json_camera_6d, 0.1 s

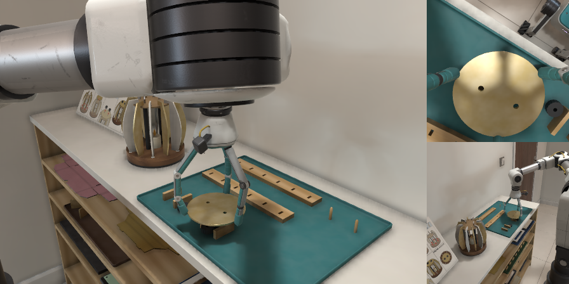R 7 132 763, 1 92 39, -65 -29 71, 113, tips 0 -61 199, 55 33 200, -55 32 200. Base. Camera 478, -1 -92 -39
{"arm": {"position": [0.007, 0.132, 0.763], "rotation": [-0.763, 0.259, -0.592, -0.647, -0.290, 0.705], "gripper": 0.113, "thumb": [0.000, -0.061, 0.199], "index": [0.055, 0.033, 0.200], "middle": [-0.055, 0.032, 0.200]}, "base": [0.000, 0.000, 0.000]}

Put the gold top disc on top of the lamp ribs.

{"arm": {"position": [-0.001, 0.075, 0.757], "rotation": [-0.668, 0.296, -0.683, -0.744, -0.254, 0.618], "gripper": 0.099, "thumb": [0.000, -0.037, 0.197], "index": [0.021, 0.012, 0.196], "middle": [-0.023, 0.013, 0.197]}, "base": [0.000, 0.000, 0.000]}
